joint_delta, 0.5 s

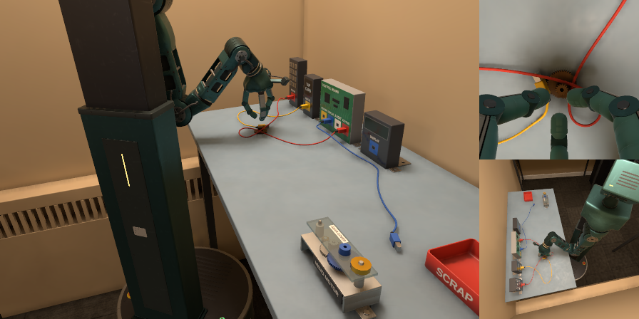R joints 74 0 139 31 -103 154, 226 -263 63, 8 -2 -100, -87 49 -8, 22, tips 0 -20 151, 16 9 151, -17 10 151. Torso joints 677. Base. Camera -855 -624 461, 83 34 -44, 35 -93 -6

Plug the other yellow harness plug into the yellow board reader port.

R526477488591493317502t500500501i502501501m499501501 B500500500
